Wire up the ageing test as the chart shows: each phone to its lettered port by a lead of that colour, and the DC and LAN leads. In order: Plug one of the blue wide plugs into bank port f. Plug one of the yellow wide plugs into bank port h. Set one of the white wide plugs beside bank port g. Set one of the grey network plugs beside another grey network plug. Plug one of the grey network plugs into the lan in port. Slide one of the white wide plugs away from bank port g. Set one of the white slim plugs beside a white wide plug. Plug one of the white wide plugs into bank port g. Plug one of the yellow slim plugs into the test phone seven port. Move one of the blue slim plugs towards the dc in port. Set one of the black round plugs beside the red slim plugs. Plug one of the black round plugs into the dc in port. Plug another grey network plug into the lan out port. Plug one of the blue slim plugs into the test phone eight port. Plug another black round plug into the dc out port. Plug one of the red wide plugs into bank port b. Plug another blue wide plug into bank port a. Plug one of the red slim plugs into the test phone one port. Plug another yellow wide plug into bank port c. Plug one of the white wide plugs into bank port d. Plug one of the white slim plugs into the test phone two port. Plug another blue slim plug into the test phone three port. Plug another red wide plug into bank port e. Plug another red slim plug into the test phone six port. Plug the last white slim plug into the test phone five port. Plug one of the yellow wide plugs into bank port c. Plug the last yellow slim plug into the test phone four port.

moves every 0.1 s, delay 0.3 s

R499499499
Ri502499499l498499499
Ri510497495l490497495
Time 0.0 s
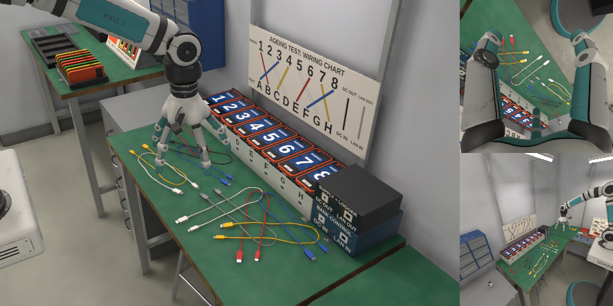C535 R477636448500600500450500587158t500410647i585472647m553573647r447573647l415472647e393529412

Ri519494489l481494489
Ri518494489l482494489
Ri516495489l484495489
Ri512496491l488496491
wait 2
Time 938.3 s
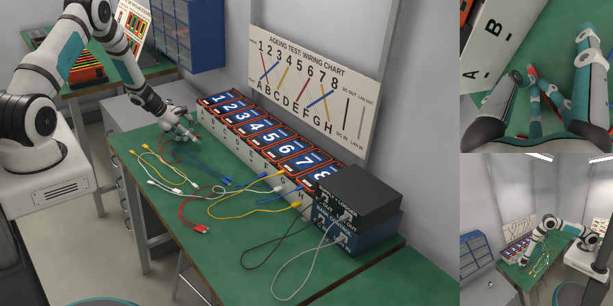C535 R462712588563577513425564485001t500493643i594470643m507506644r492506644l411471645e408577528

R500489499
R500488499
R499488498
R499492498
hold
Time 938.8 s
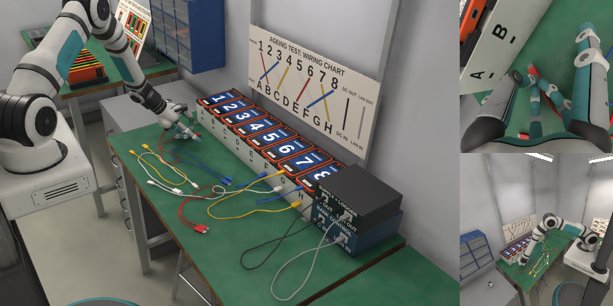C535 R462709588563577513425564485001t500493643i594470643m507506644r492506644l411471645e408575526

hold
hold
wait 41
R502498498500498500500
R504497497500496500500
R507496496500493499500
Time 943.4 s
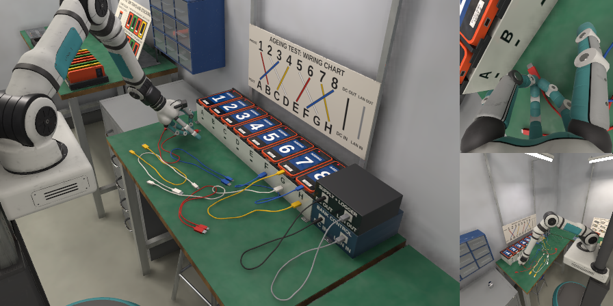C535 R462706588563577513425564485001t500493643i594470643m507506644r492506644l411471645e407573525

R510495494500490499500
R513495494501488500500
R513495494501487500500
R513496494500488499500
R513496496500489499500
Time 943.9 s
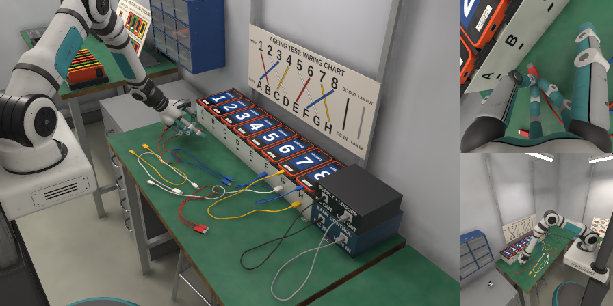C535 R465705587562576519427565477001t500493643i594470643m507506644r492506644l411471645e409570523

R512496497501490500500
R511497497501492500500
R507498497500494500500
R504499498500496500500
R502498499
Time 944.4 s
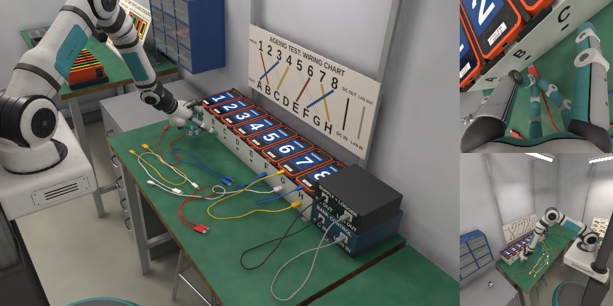C535 R472703586557576532434565463001t500493643i594470643m507506644r492506644l411471645e416567519

hold
hold
hold
R500499498
hold
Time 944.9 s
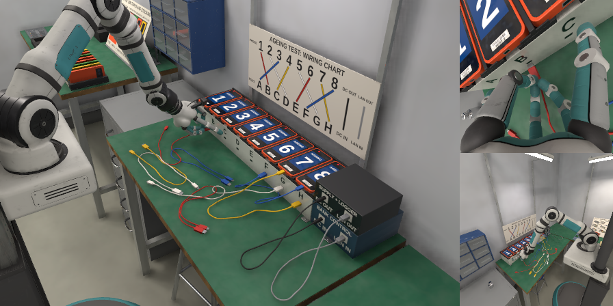C535 R474703585555576536436565459001t500493643i594470643m507506644r492506644l411471645e418566517

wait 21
R501500500500498499500
R502501500500497499500
R502502500
R501501500
R501501500
R501501500
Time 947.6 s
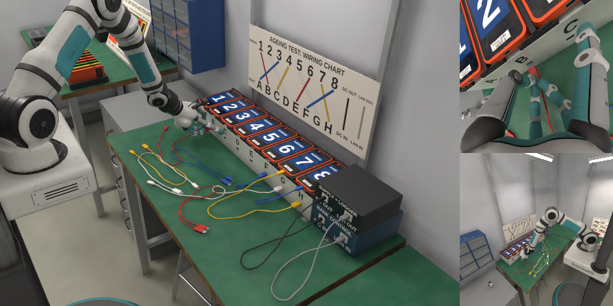C535 R475703586554575537438566457001t500493643i594470643m507506644r492506644l411471645e419567517

hold
R501499500
hold
hold
hold
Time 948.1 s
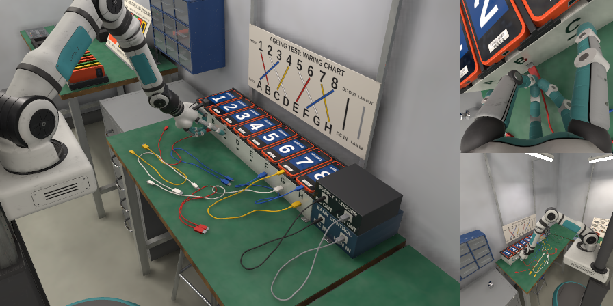C535 R475704586554575537438566457002t500493643i594470643m507506644r492506644l411471645e419568518

hold
hold
R500499499r504499499
hold
hold
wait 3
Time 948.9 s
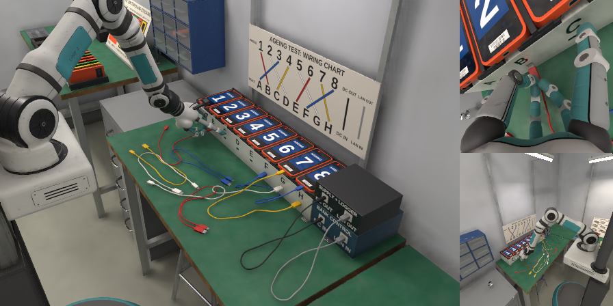C535 R476704586554575537438566457002t500493643i594470643m507507645r493507644l411471645e419568518

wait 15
R500498499503501496500
R500497499506503492500
R500496499508503489500
R501496499507503489500m496497498
R501498499505502493500
hold
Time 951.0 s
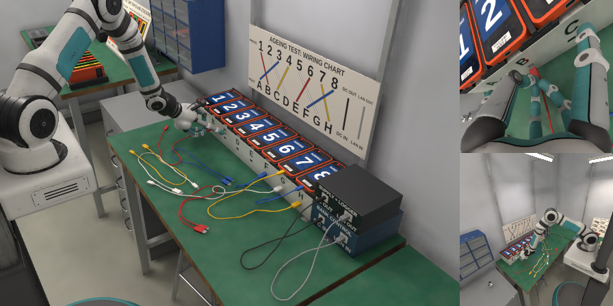C535 R476704586561569539442572462002t500493643i594470643m507508645r492507645l411471645e418569519

R502499500t500501500
hold
R502499500502500496500t500499501i501500499m497498499r503500500l498500499
R503500500504500493500i502499498l495499498
R504501501506500490500r503499499l494498497
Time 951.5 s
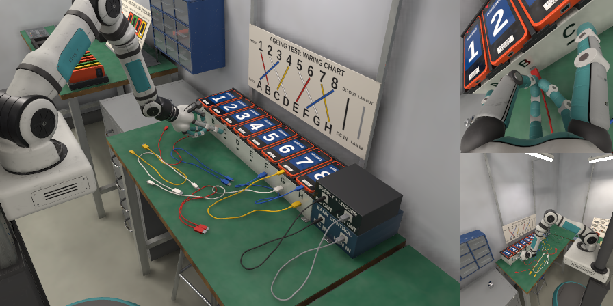C535 R476703586567562542448579468002t500493643i594470643m507508645r492507645l411471645e417572521

R505501502508500488500l494498497
R506501503508500487500i502499499
R508500504508500487500l497499498
R508501504508500488500
R508500504507500490500i501500499
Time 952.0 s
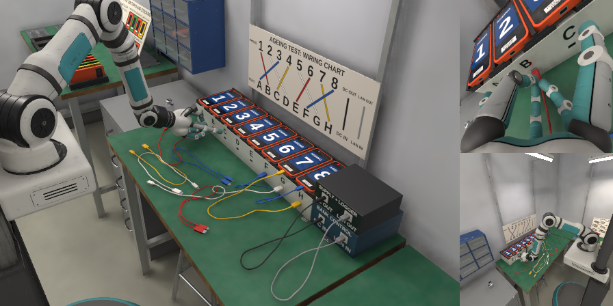C535 R476703586575547547460588475004t500493644i596469642m507509646r492508646l405469642e416577524

R508499505505500493500t500501499i499500500m497496498r504500499l501500500
Rt500502499i497501502m497495498r504500499l503501502
Ri495502503l505502503
Rt500502499i494502503l505502503
Rl505501502
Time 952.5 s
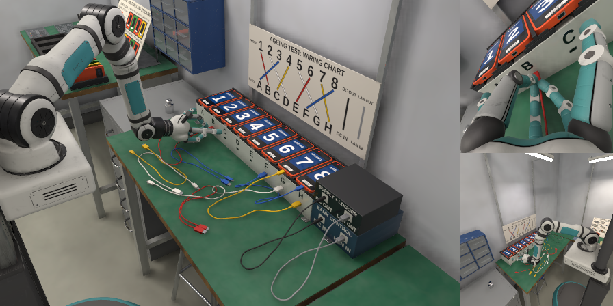C535 R477704586581530550474595484002t500493644i597468641m506508645r492505644l403469641e416587529

Ri497501501l503501502
Rl502501501
Ri499500501
hold
hold
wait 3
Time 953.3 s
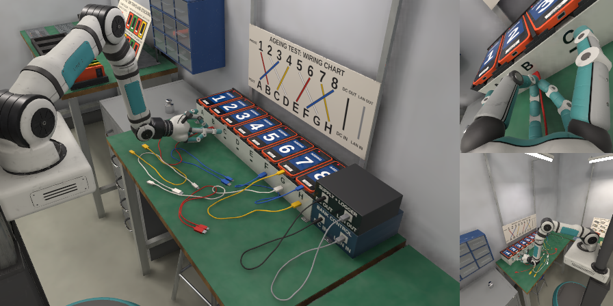C535 R477704586581530550474595484001t500493643i590471645m506508645r492504644l411471645e416587529

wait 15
R507497505500500500500
R505497503499500501500t500499500m498498499r503502500
R502497502499500502500t500501499m497496498r504501499
R500498500499500503500t500500501m498498499r503502500
R499498499498499503500t500502499m497496498r504500499
R499498498498499503500l500499500
R498498497498500503500t500499500i506498497m499499500r502501500l494498497
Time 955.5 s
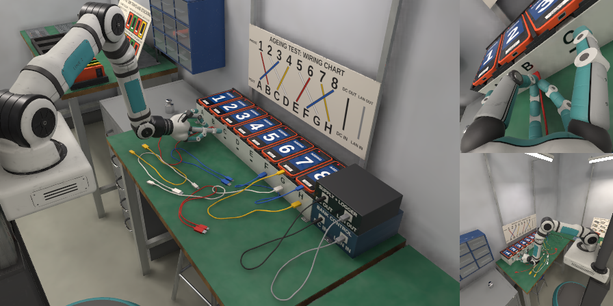C535 R477703587581533549472595483002t500493643i590471645m506508645r492505644l411471645e416585528

R498497497498500503500t500495502i516495490m502503502r499504502l484495491
R499497498498500503500t500491503i517495489m504507502r497507502l483494489
R499498498498500503500t500494503i513496491m503505502r498505502l485495488
R498497498498500504500t500494501i511497491m503506501r497506501l491497492
R497494497496500506500t500498500m501502500r499503501l493498494
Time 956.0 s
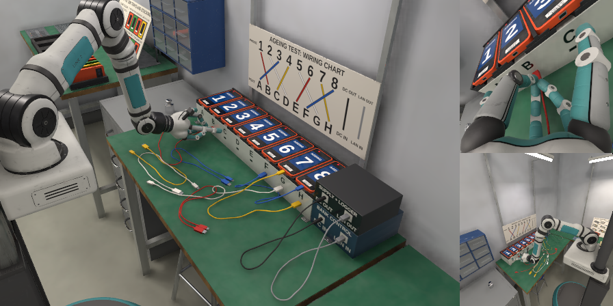C535 R476703586578539549467592480002t500491644i596469642m506507645r493507645l404469642e416581527

R494490495494500511500t500495500m503504500r497505500l497499497
R492486493492500514500t500499500m501501500r499501500l498499499
R492487493492500513500t500496500m503504500r497503500
R494490496494500509500t500496500r498503500
R496495498497500505500m502503500
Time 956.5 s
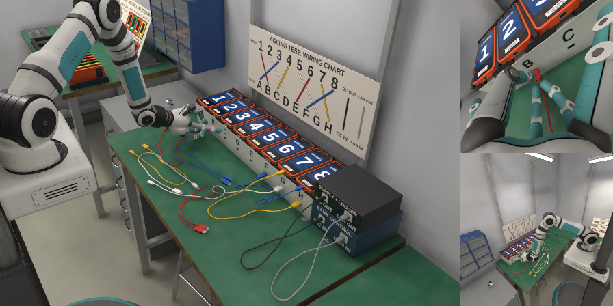C535 R475701585573550546457586473018t500483646i612464630m510513646r490514646l388464629e415574523

hold
hold
hold
R500498496503505505500t500501500
R499499494506511510500t500502500m499499500r501499500
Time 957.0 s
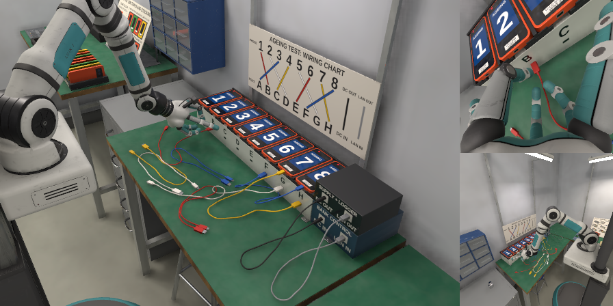C535 R472698584565564541445577466027t500478647i613464629m512517646r488517646l387463629e414565518

R498499491509518515500t500503499i499500501m499498499r501498499l501501501
R498499490512522518500t500501500i500499500m500499500r500499500l500501500
R498499489513524519500t500501500m499499500r500499500
R498500488513525519500t500504498i497501503m498497498r502497498l503501503
R498499489513526518500t500501500i500501500m499499500r501499500l500499500
